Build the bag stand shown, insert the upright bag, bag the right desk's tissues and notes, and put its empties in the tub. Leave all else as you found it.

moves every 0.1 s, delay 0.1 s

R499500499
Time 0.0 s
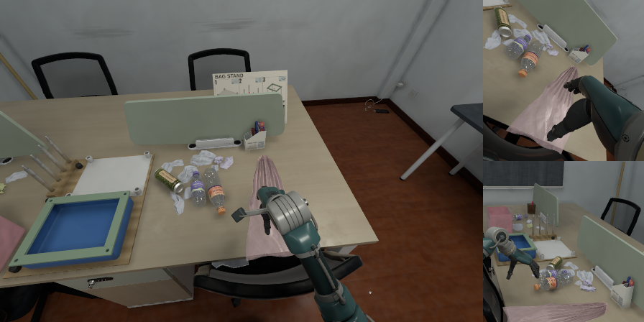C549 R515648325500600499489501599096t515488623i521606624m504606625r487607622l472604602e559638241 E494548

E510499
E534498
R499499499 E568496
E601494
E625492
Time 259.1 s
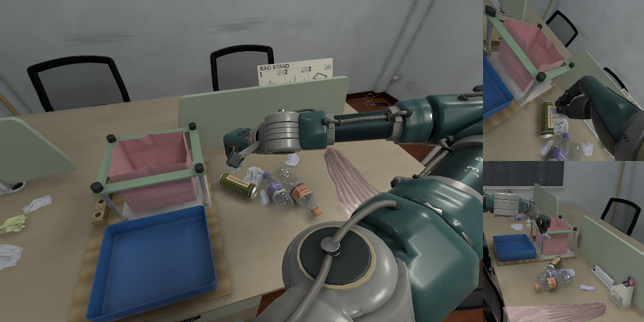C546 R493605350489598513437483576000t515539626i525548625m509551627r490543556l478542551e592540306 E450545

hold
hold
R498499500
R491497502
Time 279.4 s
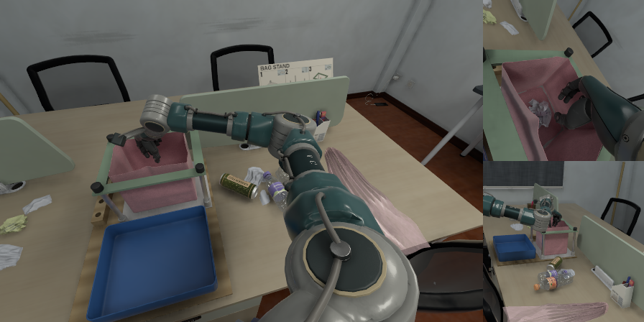C546 R426616370500600500424500565028t515525625i524568626m506568625r490540566l479539559e527576343 E450545

R518445499500493500500t500498500i500502500m500502500e514477503
R531450500500489500500t500494500i500506500m500506500
R541457500500485499500i500506500
R548468501500483499500
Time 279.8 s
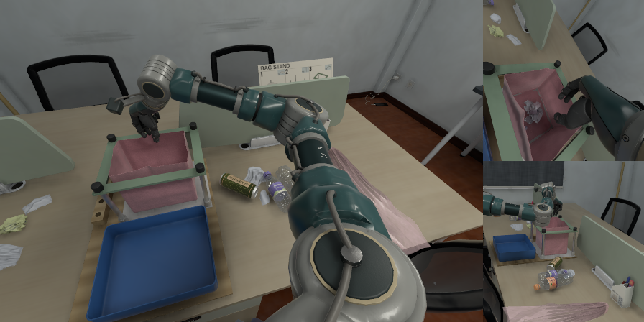C546 R435593370500600500417500556035t515522625i524572626m506572625r490540566l479539559e537566344 E450545

R551478502500481500500
R552495505500480500500
R553510507500480500500
R551523509500481499500
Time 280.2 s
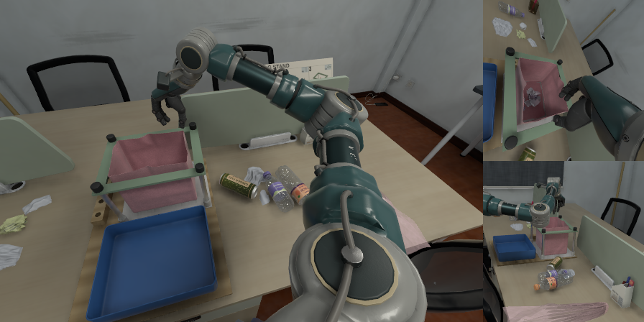C546 R455586372500600500405500532040t515519625i524574626m506574625r490540566l479539559e555563339 E450545

R549530510500481499500
R545536510500482499500
R543539510500483500500
R542541511500484500500
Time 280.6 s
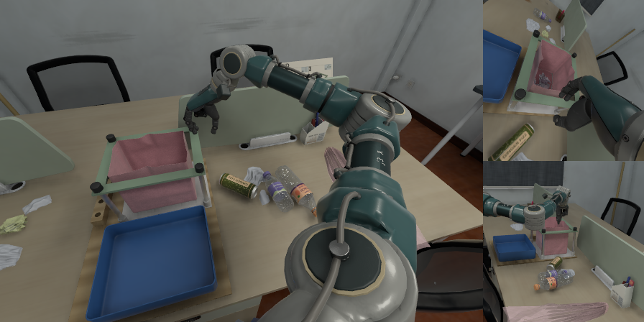C546 R472597375500600500400500509040t515519625i524574626m506574625r490540566l479539559e565561334 E450545

R541542511500484500500
R540543510500484499500
R540543510500484499500
R540542510500484499500
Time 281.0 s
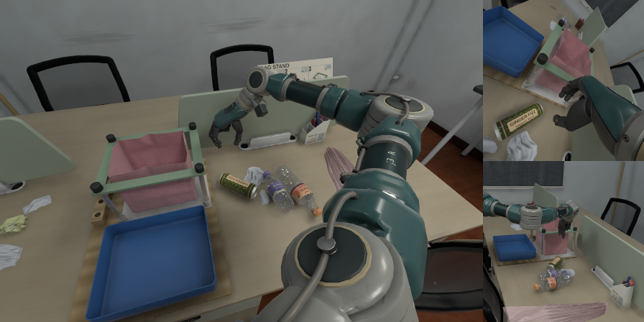C546 R489614380500600500401500487040t515519625i524574626m506574625r490540566l479539559e571559330 E450545

R539542510501484500500
R535543508501486500500
R530541507500488500500
R521537504500491499500
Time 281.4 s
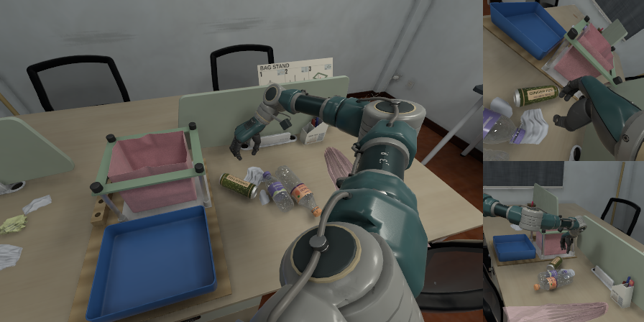C546 R505631385500600500406500467040t515519625i524574626m506574625r490540566l479539559e570562330 E450545

R513531503501494499500
R506522500
R502514499
R501506499500500500500
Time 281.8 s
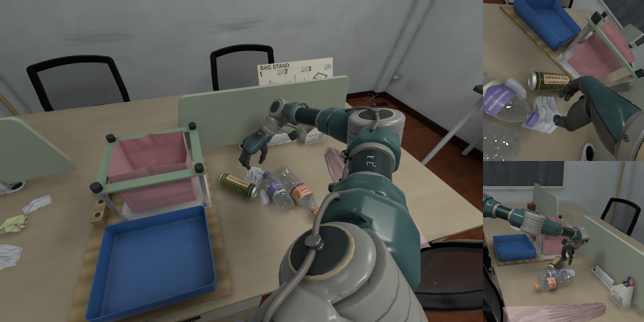C546 R511645386500600500409500458040t515519625i524574626m506574625r490540566l479539559e566568332 E450545

hold
hold
hold
hold
R500506498
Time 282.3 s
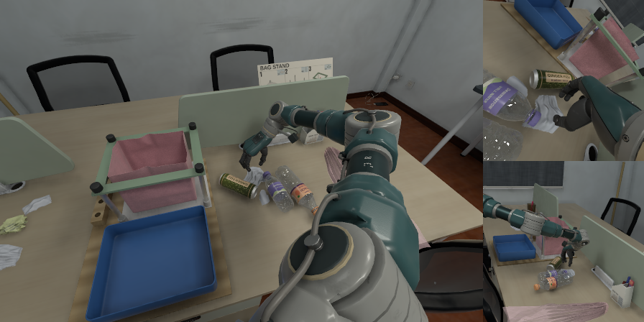C546 R511646386500600500409500458040t515519625i524574626m506574625r490540566l479539559e566569332 E450545

R500514498e493505503
R500522498
R500523499
R500522498
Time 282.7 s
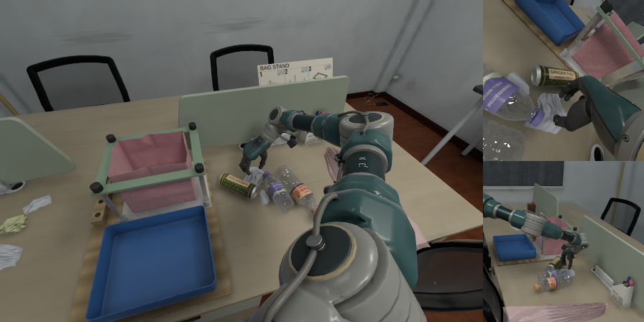C546 R511653386500600500409500458040t515519625i524574626m506574625r490540566l479539559e564570333 E450545

R500516498
R500512498
R500510498
R500506498
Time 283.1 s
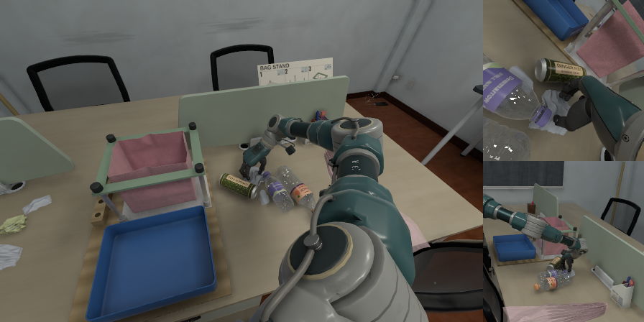C546 R511660386500600500409500458040t515519625i524574626m506574625r490540566l479539559e561574334 E450545

R500502498
hold
Rt500505500i500496500m500498500
Rt500507500i500494500m500495500
hold
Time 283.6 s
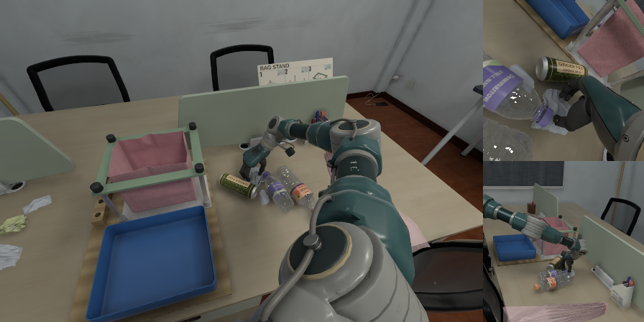C546 R511661386500600500409500458039t515520625i523573626m506574625r490540566l479539559e561575334 E450545

Rt500506500i500494500m500495500
Rt500505500i500494500m500495500
Rt500505500i500494500m500495500
Rt500505500i500494500m500495500
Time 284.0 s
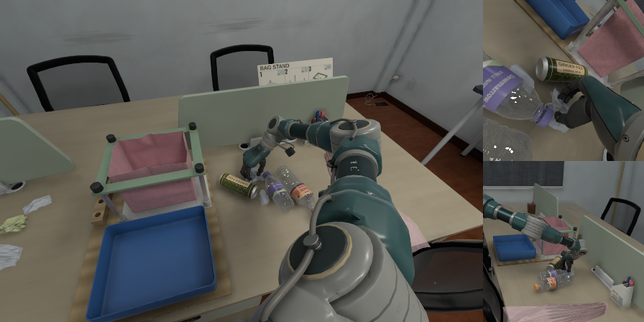C546 R511661386500600500409500458025t515527625i524566626m506568625r490540566l479539559e561575334 E450545

Rt500505500i500494500m500495500
Rt500505500i500494500m500495500
Rt500506499i500493499m500495500
Rt500506499i500493499m500495500
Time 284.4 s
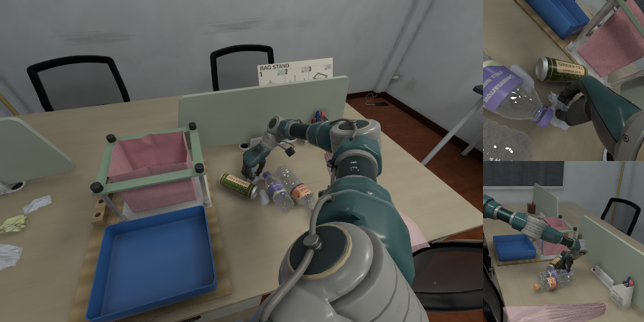C546 R511661386500600500409500458012t515533625i524559626m506561625r490540566l479539559e561575334 E450545

Rt500505500i500494500m500495500
Ri500495500m500495500
Rt500504500i500495499m500495500
Rt500505500i500495499m500495500
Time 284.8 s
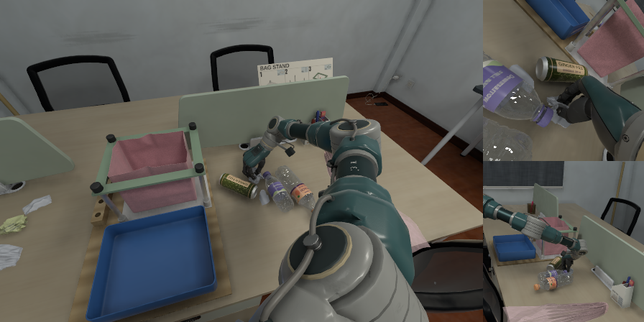C546 R511661386500600500409500458000t515538625i524552626m506555625r490540566l479539559e561575334 E450545

Rt500507500m500494500
Rt500502499m500494499
R501501499t500507498i498496499m500497498
Rt501515495i497493497m499493496r500500498l500500499
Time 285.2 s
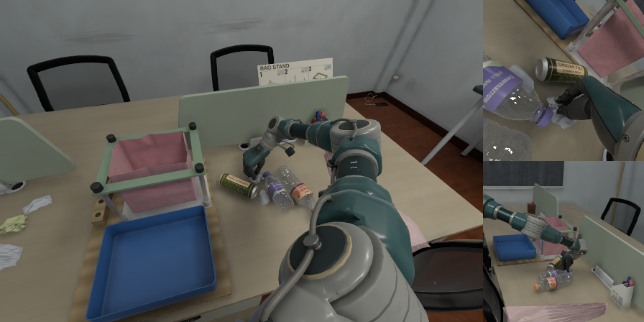C546 R511661386500600500409500458000t515538626i525550626m506552627r490540566l479539559e561575334 E450545

Rt502522493i497491496m499491495r500500497l500500497
R500499499t502523492i496489496m499489495
R500492499r500500497l501500497
R499483498r500500497l501501498
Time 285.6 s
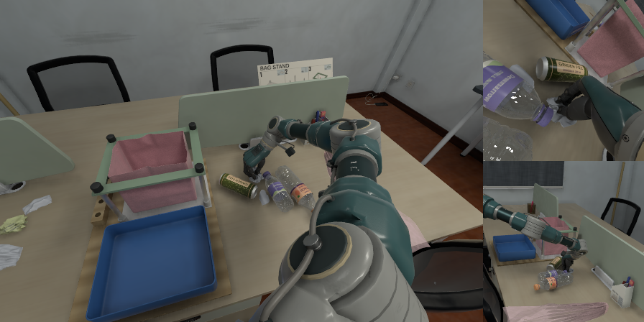C546 R511661386500600500409500458000t515539626i525550626m507552626r490540564l479539557e561575334 E450545

R498469498l501501498
R495459497r500500497l500500498
R489452496l500500498
R482450495r500501497l500500498
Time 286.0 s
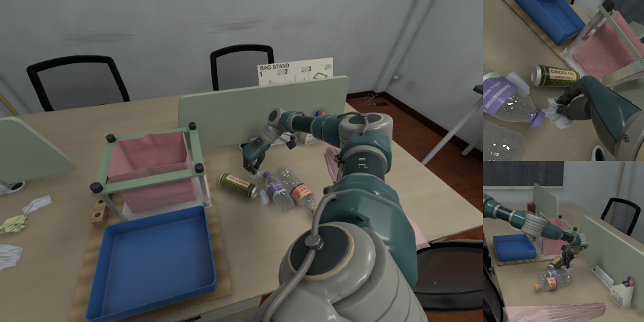C546 R510650386500600500409500458000t514539626i523550626m507552627r490540561l479540554e564570333 E450545

R476451494r500501497l500501498
R472453493
R469455492r500501498l500501499
R468456492l500501499
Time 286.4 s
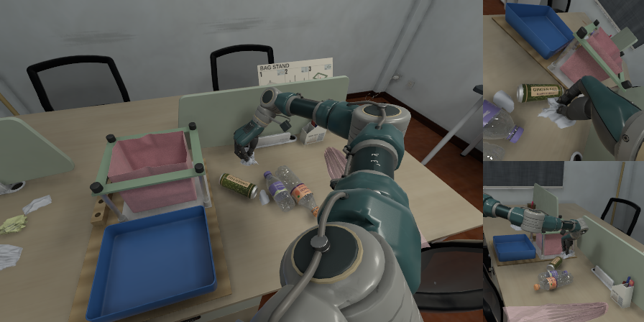C546 R501631384500600500409500458000t514539626i523550626m507552627r490541557l479541552e567565332 E450545

R467457492r499501499
R468457492r499501499
R470459493e485497508
R473464493
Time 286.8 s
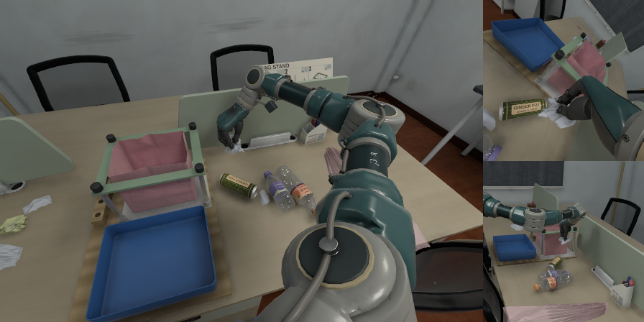C546 R487611381500600500409500458000t514539626i523550626m507552627r490542556l478542551e561564335 E450545

R478470494r500501500
R483477494
R488483496
R493489497
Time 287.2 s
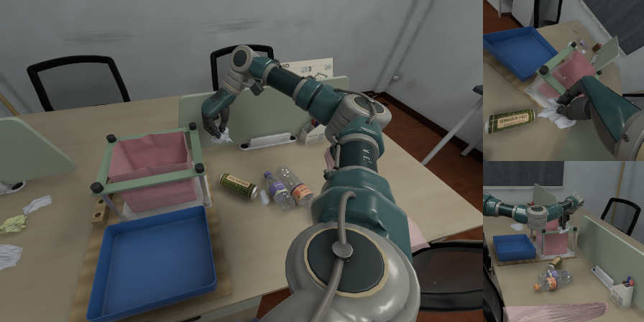C546 R479601380500600500409500458000t514539626i523550626m507552627r490543556l478542551e557564337 E450545

R497495498
R499498498
hold
hold
R492498497
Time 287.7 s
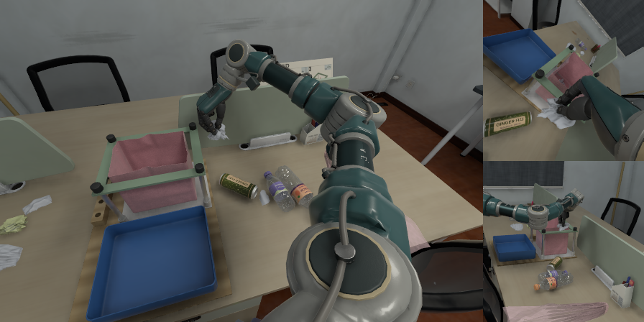C546 R477599379500600500409500458000t514539626i523550626m507552627r490543556l478542551e556563338 E450545

R483498495
R470497492
R461496491501501500500
R453495489501503500500
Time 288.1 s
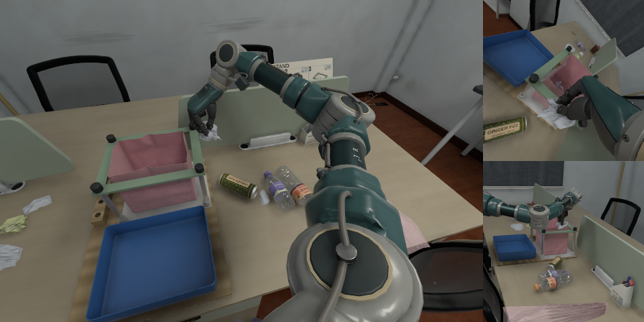C546 R469598378500600500409500458000t514539626i523550626m507552627r490543556l478542551e551564340 E450545

R449495489501505500500
R448497488500508501500
R448499488500511501500
R451502489500514501500e473500504
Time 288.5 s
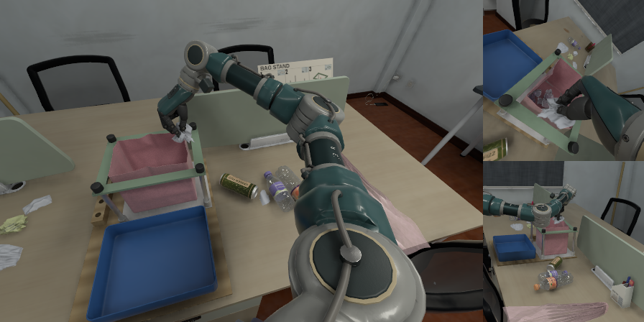C546 R448597374500600500406500466000t514539626i523550626m507552627r490543556l478542551e539566343 E450545

R454505490501516501500
R462515491501515501500
R469526492500512501500
R480536495500508500500
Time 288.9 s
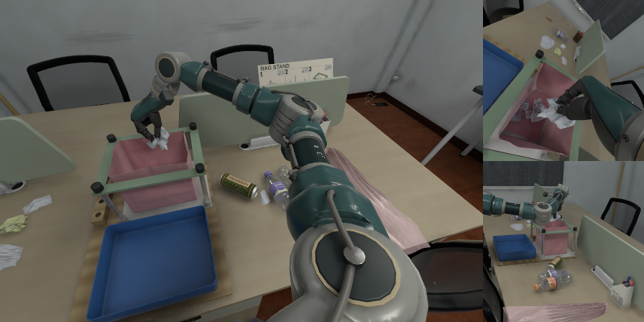C546 R431601371500600500401500486000t514539626i523550626m507552627r490543556l478542551e528567344 E450545

R488540497500505500500
R495539497
R498534498501501501500
R500526499
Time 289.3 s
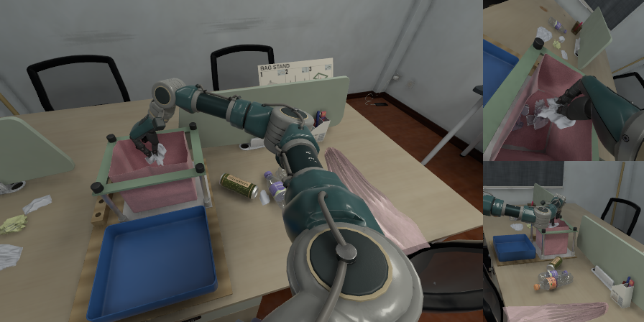C546 R426617370500600500400500492000t514539626i523550626m507552627r490543556l478542551e525573343 E450545

R501519499
R501510498t502514494i499496498m499496496r500499502l500499501
Rt501498498i501509501m499508498r500497504l501499503
Rt501488499i501516501m499515499r500498508l501497506
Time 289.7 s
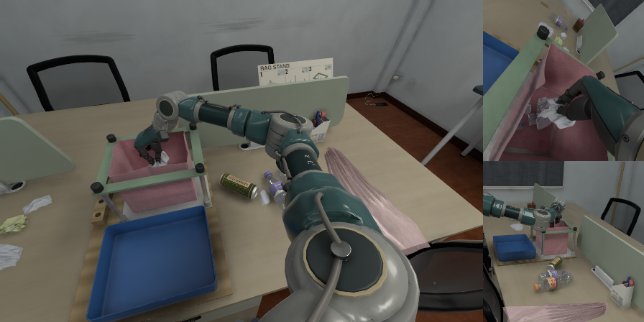C546 R426624370500600501400500492000t514539625i524551626m507553626r490542557l478541551e526577343 E450545

Rt501484499i500517500m499516500r500499505l501498507
Rt500487500i500512499r500500503
Rm500504500r500500502
Rt500499500r500500502l500500501
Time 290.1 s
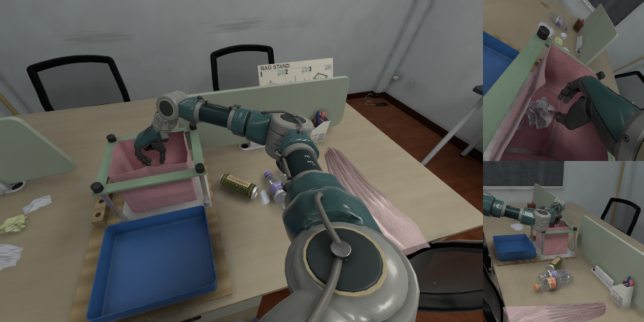C546 R426624370500600501400500492028t515525624i524568625m506569625r490541563l479539559e526577343 E450545

Rr500500502l500500501
Rr500500502
Ri500499500
hold
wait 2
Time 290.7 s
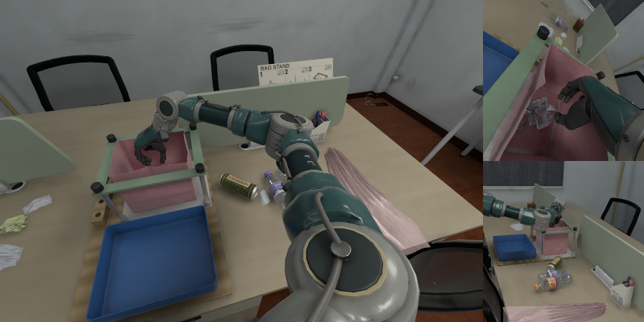C546 R426624370500600501400500492028t515525624i524568625m506569625r490540566l478539560e526577343 E450545

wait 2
R500490499
R500478499
R500463498e498484504
R502453498500501500500
R512448498502504500500
